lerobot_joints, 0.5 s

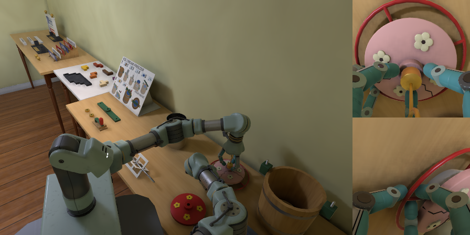R joints 90 -11 -101 80 -148 84 -123, 551 202 21, 54 18 -82, 78 26 57, 13, tips 0 -14 147, 13 7 147, -13 7 147. L joints 85 24 -67 56 122 -132 -76, 640 232 79, 0 0 -100, 90 44 0, 36, tips 0 26 147, 22 -13 147, -23 -13 147. Torso joints 252. Base. Camera 111 -417 869, 30 77 -56, 94 -35 2
{"right_j1.pos": 89.6, "right_j2.pos": -11.4, "right_j3.pos": -101.0, "right_j4.pos": 79.6, "right_j5.pos": -148.1, "right_j6.pos": 84.3, "right_j7.pos": -122.7, "right_grip.pos": 9, "right_thumb_x.pos": 0.0, "right_thumb_y.pos": -14.4, "right_thumb_z.pos": 146.7, "right_index_x.pos": 12.6, "right_index_y.pos": 7.1, "right_index_z.pos": 146.8, "right_middle_x.pos": -12.8, "right_middle_y.pos": 7.0, "right_middle_z.pos": 146.8, "left_j1.pos": 84.9, "left_j2.pos": 23.9, "left_j3.pos": -67.1, "left_j4.pos": 56.4, "left_j5.pos": 122.0, "left_j6.pos": -131.5, "left_j7.pos": -76.3, "left_grip.pos": 26, "left_thumb_x.pos": 0.0, "left_thumb_y.pos": 26.5, "left_thumb_z.pos": 146.8, "left_index_x.pos": 22.4, "left_index_y.pos": -12.9, "left_index_z.pos": 146.5, "left_middle_x.pos": -22.8, "left_middle_y.pos": -13.0, "left_middle_z.pos": 146.5, "t1.pos": 252.1, "forward.pos": 0.0, "left.pos": 0.0, "turn_left.pos": 0.0}

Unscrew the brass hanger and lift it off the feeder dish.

{"right_j1.pos": 89.6, "right_j2.pos": -11.4, "right_j3.pos": -101.0, "right_j4.pos": 79.5, "right_j5.pos": -148.2, "right_j6.pos": 84.2, "right_j7.pos": -122.7, "right_grip.pos": 9, "right_thumb_x.pos": 0.0, "right_thumb_y.pos": -14.6, "right_thumb_z.pos": 146.5, "right_index_x.pos": 12.6, "right_index_y.pos": 6.9, "right_index_z.pos": 146.8, "right_middle_x.pos": -12.6, "right_middle_y.pos": 6.9, "right_middle_z.pos": 146.7, "left_j1.pos": 79.8, "left_j2.pos": 20.9, "left_j3.pos": -52.7, "left_j4.pos": 55.9, "left_j5.pos": 118.8, "left_j6.pos": -144.3, "left_j7.pos": -146.0, "left_grip.pos": 19, "left_thumb_x.pos": 0.0, "left_thumb_y.pos": 21.5, "left_thumb_z.pos": 146.8, "left_index_x.pos": 18.3, "left_index_y.pos": -10.9, "left_index_z.pos": 146.5, "left_middle_x.pos": -18.8, "left_middle_y.pos": -11.0, "left_middle_z.pos": 146.5, "t1.pos": 252.1, "forward.pos": 0.1, "left.pos": 0.1, "turn_left.pos": 0.0}
